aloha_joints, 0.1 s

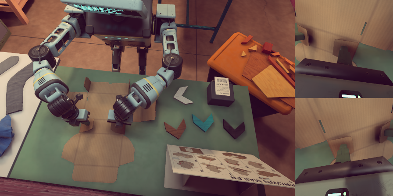R joints 132 21 -90 60 -75 86 -141, 664 -119 32, -1 25 -97, 0 97 25, 0. L joints 135 11 -95 56 -71 82 -135, 659 36 33, 1 -25 -97, -1 97 -25, 0. Torso joints 255. Base. Camera 946 188 899, -46 -1 -89, -7 100 2
[2.352, 0.184, -1.652, 0.970, -1.243, 1.427, -2.355, 0.00, 2.312, 0.361, -1.574, 1.047, -1.303, 1.498, -2.458, 0.00, 0.255, 0.000, 0.000, 0.000]

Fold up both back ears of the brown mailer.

[2.390, 0.232, -1.640, 0.986, -1.234, 1.479, -2.375, 0.00, 2.353, 0.392, -1.565, 1.031, -1.296, 1.562, -2.492, 0.00, 0.256, 0.000, 0.000, 0.000]
